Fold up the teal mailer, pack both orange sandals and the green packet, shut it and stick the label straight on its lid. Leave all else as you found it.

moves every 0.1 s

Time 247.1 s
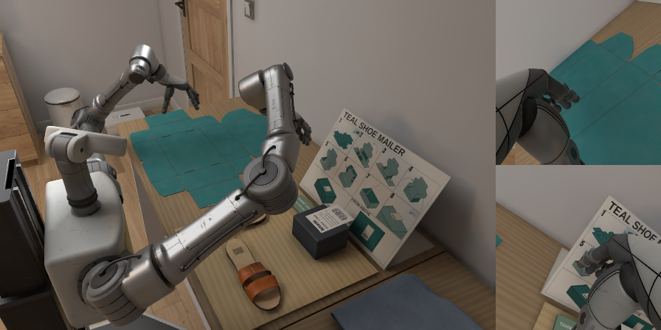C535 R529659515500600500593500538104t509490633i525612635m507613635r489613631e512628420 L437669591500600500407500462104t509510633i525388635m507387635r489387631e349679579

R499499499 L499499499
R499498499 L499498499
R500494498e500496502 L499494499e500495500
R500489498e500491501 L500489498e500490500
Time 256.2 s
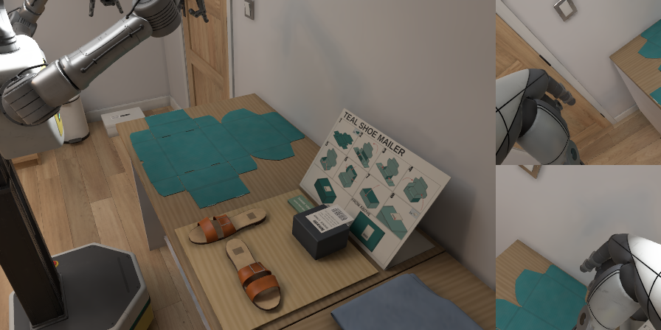C535 R450596620500600500589500545072t509490633i517608636m506548588r488543583e441564523 L352605688500600500411500455073t509510633i517388634m506453580r489457572e266615669

Rm501497492
Rm500499494r501500494
Rr500500498
hold
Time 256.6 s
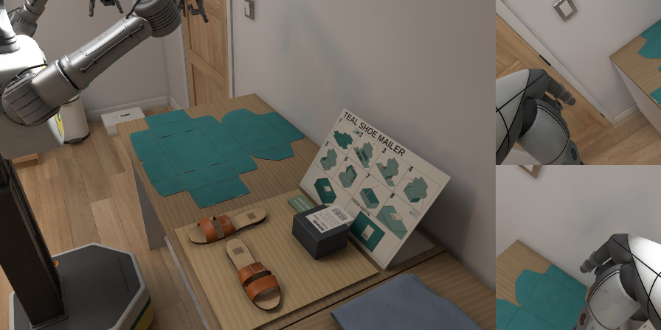C535 R450596620500600500589500545071t509490633i517608636m507547581r490543572e441564523 L352605688500600500411500455073t509510633i517388634m506453580r489457572e266615669

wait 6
R500500500502501501500
R501502503504502502500
R502505506506504502500
R502507508508506503500e504513505
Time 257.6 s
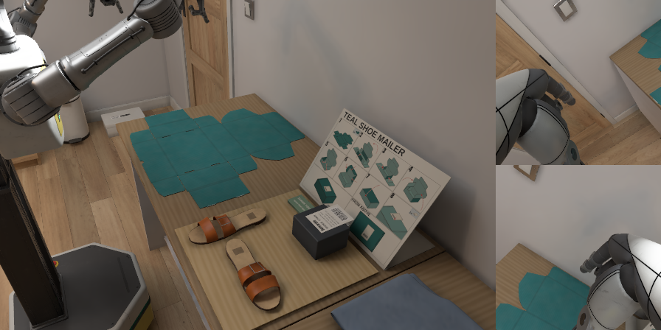C535 R450597622498600505591500542071t509490633i517608636m506547580r489543572e441566524 L352605688500600500411500455073t509510633i517388634m506453580r489457572e266615669

R503508511510507505500e505516506
R505510514513509507500e507520505
R505511516515511508500e507523505
R506512518518512510500e508527505
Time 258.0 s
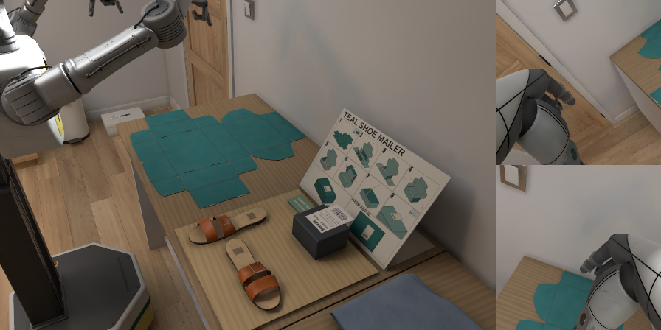C535 R452601629490597523595503530071t509490633i517608636m506547580r489543572e444573525 L352605688500600500411500455073t509510633i517388634m506453580r489457572e266615669

R508513519520514512500e509530504
R510513519521516514500e509533504
R511514520523518516500e508536504
R509514521525518520500e508541501
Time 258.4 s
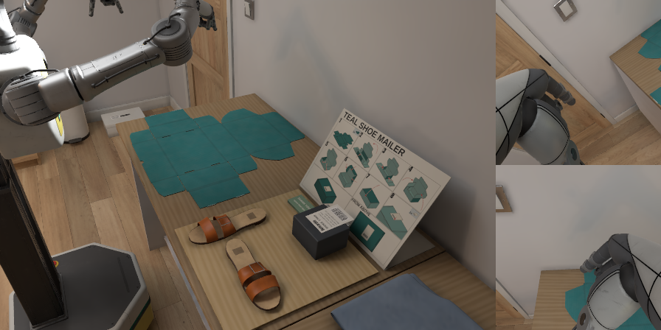C535 R455606638481584551598514512071t509490633i517608636m506547580r489543572e448587526 L352605688500600500411500455073t509510633i517388634m506453580r489457572e266615669

R500512523529516528500e508546500
R479503523532508538500e508547496
R458487518531498542500
R449469508527490540500e505530493
